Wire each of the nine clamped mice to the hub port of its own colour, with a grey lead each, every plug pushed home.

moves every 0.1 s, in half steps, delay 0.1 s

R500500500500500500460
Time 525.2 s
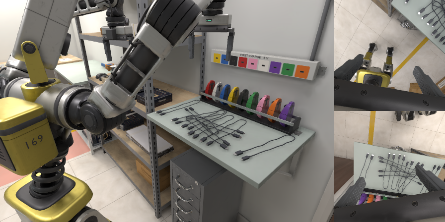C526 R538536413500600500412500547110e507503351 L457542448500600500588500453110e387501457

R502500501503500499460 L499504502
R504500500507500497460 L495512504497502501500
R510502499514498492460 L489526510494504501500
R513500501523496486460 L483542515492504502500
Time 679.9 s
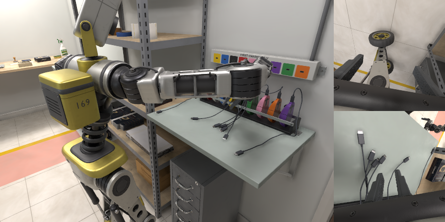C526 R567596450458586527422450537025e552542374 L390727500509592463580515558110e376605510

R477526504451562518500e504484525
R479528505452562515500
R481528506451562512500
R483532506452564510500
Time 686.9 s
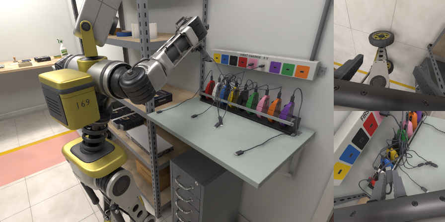C526 R558555509566574487477503403015e523517445 L390727500509592462580515558110e376605510

R511498529491464471500e496486492
R513498539498448482500e521482471
R516500544501442492500e535484457
R513502545502440501500e540492455
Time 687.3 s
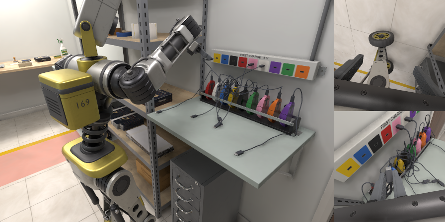C526 R561555516580560505506500400015e525514441 L390727500509592463580515558110e376605510

R511504546497440508500e538502459
R511508551495442513500e534512472
R514514560491450518500
R519518564491458518500
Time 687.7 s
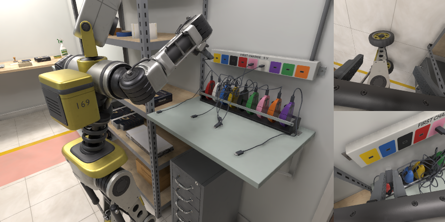C526 R563556527567565536548499412015e532517436 L390727500509592463580515558110e376605510

R526516556494474511500
R532510539499490504500
R520504522
hold
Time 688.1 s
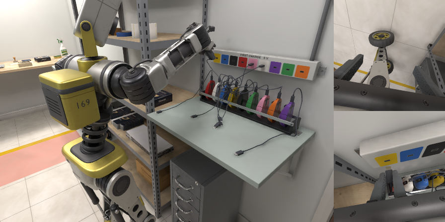C526 R569559537555571543561500421015e530524442 L390727500509592463580515558110e376605510

hold
hold
R506500500
R510500502
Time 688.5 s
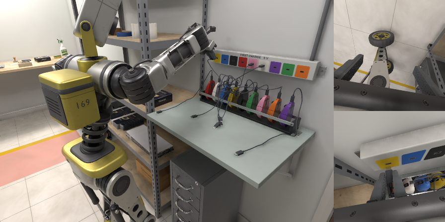C526 R570559538556571543561500421015e530524443 L390727500509592463580515558110e376605510

R509500503
R507500505
R506500506
R506500506
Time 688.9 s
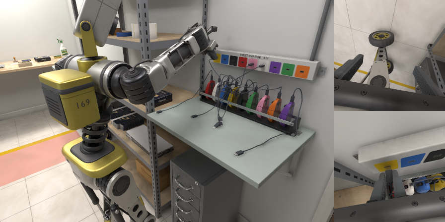C526 R572559538555571543561500421015e529525444 L390727500509592463580515558110e376605510

hold
R506500506501500498500
hold
hold
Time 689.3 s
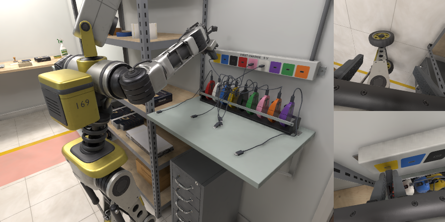C526 R572559538555572542561499420015e528526445 L390727500509592463580515558110e376605510

R501498503
R497498501
R496500499
R496498501
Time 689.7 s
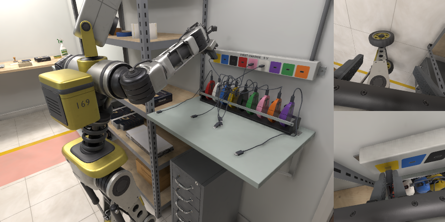C526 R571559539556571543561500421015e529525444 L390727500509592463580515558110e376605510

R499498502
R503500503
R505500504
R507500505
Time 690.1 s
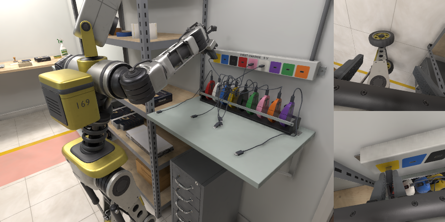C526 R571559539556571543561500421015e528526445 L390727500509592463580515558110e376605510

hold
hold
R510500508
R517500512503500497500
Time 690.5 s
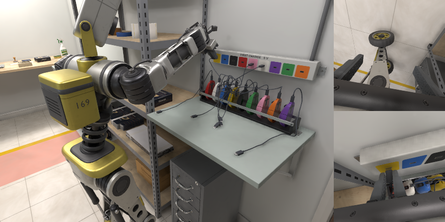C526 R572559539555572542561500421015e527526446 L390727500509592463580515558110e376605510

R521500514
R522500516504500495500
R524500517506500494500
R522500516
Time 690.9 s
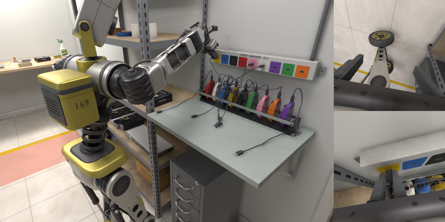C526 R573559540556571542561499420015e526528448 L390727500509592463580515558110e376605510

hold
hold
R516500510
R511500506503498497500
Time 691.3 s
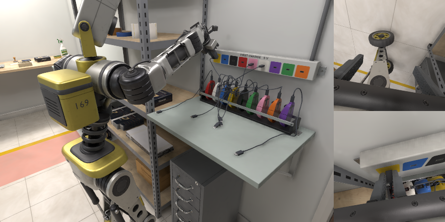C526 R573559540556571542561499420015e526528447 L390727500509592463580515558110e376605510

R506500502502500501500
R500500500501500503511
R498500499
R498500499500500500500
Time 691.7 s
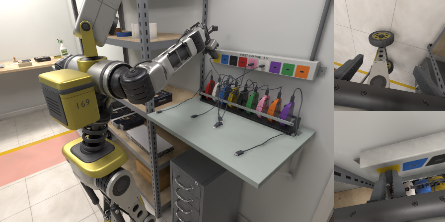C526 R573559540556571543561500421026e528527446 L390727500509592463580515558110e376605510

hold
R500500500
hold
hold
hold
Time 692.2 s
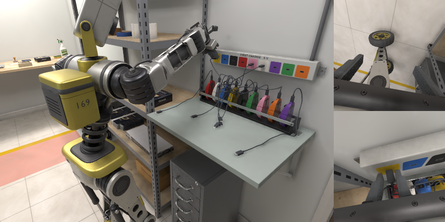C526 R573559540556571542561500421026e527527446 L390727500509592463580515558110e376605510

R486482486
R469466469501502503500e518456462
R452468438507516515500e529444438
R446484414512532530500e536452426
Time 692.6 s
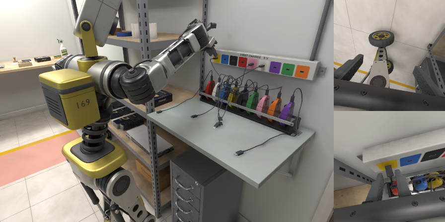C526 R565553530554574541554507416026e531519438 L390727500509592462580515558110e376605510

R452500410515546542500e533468433
R458514417516558549500e528486446
R463520421515564548500e523492453
R467522422513566545500e521496454
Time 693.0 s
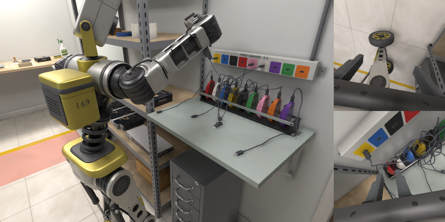C526 R556556512542586530508529405026e538514425 L390727500509592462580515558110e376605510

R467522422511568545500e520498456
R467522422508570543500e519500458
R471526421505572540500e519502460
R475534423502572537500e517506459
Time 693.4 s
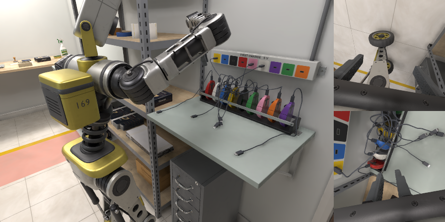C526 R551560497529594519457530415026e542514415 L390727500509592463580515558110e376605510

R481542425498574533500
R487548429495574532500
R498556435492576529500
R505562440489576526500e516522478
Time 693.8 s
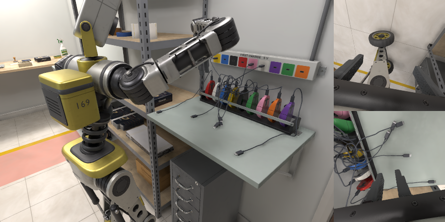C526 R548570481512599504413513452026e547518407 L390727500509592463580515558110e376605510

R511566447487576523500e514522484
R515568452484576520500e514526486
R517570453481576517500e513530492
R519570454477574515500e512530496
